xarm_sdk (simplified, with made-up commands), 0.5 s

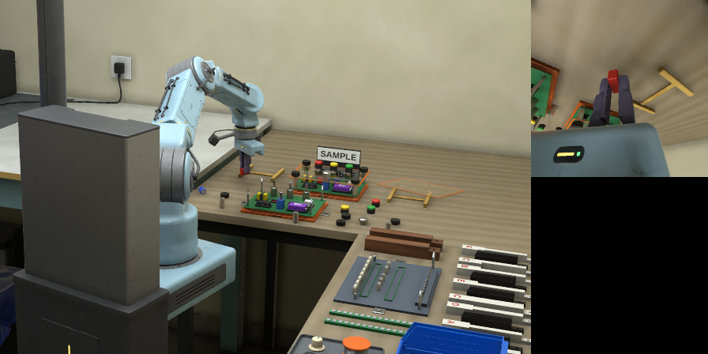R 711 211 53, 0 0 -100, 48 88 0, 11. Base. Camera -1339 -1069 775, 82 48 -30, 52 -86 4
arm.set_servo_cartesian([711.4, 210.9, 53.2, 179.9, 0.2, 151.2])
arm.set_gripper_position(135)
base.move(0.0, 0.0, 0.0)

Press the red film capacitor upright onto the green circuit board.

arm.set_servo_cartesian([652.5, 110.2, 89.3, 179.9, 0.2, 125.0])
arm.set_gripper_position(0)
